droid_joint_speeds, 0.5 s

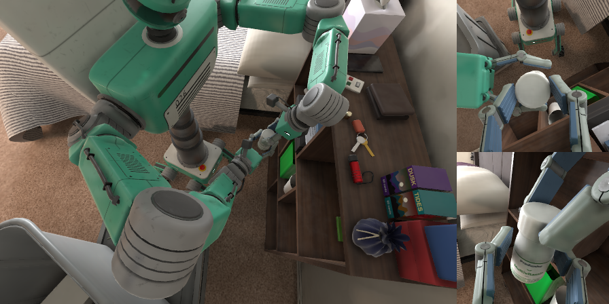R joints 124 17 24 133 -68 54 -15, 388 -11 973, 25 96 -16, 97 -25 1, 52. L joints 100 8 92 88 -58 -96 -96, 388 -21 1018, -38 -2 -93, -4 100 -1, 43. Torso joints 276. Base. Camera 398 -355 1582, -16 36 -92, 89 45 3

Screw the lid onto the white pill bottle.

[-0.24, -0.09, 0.16, -0.17, 0.03, 0.18, -0.08, 0.90, 0.00, 0.00, 0.00, 0.00, 0.00, 0.00, 0.00, 0.71, 0.000, 0.000, 0.000, 0.000]
